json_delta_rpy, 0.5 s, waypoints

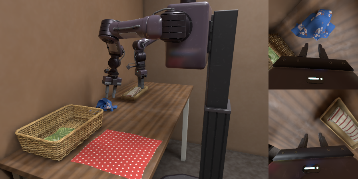R 391 -253 118, -1 0 -100, 71 -71 0, 37. L 509 -21 107, 12 16 -98, -58 -78 -21, 35. Base. Camera -97 979 489, 39 -88 -29, -92 -39 -3

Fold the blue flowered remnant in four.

{"right": {"position": {"x": -0.2, "y": -2.1, "z": -0.2}, "rotation": {"roll": 0.0, "pitch": -0.2, "yaw": 0.0}}, "left": {"position": {"x": 0.0, "y": -1.5, "z": 0.0}, "rotation": {"roll": 0.1, "pitch": 0.0, "yaw": 0.0}}, "base": {"forward": 15.0, "left": -61.8, "turn_left": -0.1}}
